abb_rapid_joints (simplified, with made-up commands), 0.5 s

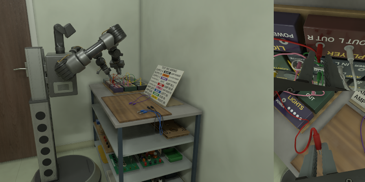R joints 125 7 -106 109 -48 6 -36, 498 66 225, 29 41 -87, 82 -58 0, 11. L joints 120 71 -121 120 -59 -11 127, 521 425 106, 49 -9 -87, 18 98 0, 19. Torso joints 634. Base. Camera 39 -1516 501, 35 90 -26, 93 -36 0
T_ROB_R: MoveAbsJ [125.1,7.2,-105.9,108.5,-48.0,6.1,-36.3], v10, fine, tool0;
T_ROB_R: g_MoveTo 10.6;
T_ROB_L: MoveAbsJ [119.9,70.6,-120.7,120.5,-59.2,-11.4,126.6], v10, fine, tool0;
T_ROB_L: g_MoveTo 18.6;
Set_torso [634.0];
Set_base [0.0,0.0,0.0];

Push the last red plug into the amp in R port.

T_ROB_R: g_MoveTo 0.4;
T_ROB_L: MoveAbsJ [138.2,74.1,-113.0,126.7,-76.7,7.7,133.8], v300, fine, tool0;
T_ROB_L: g_MoveTo 27.6;
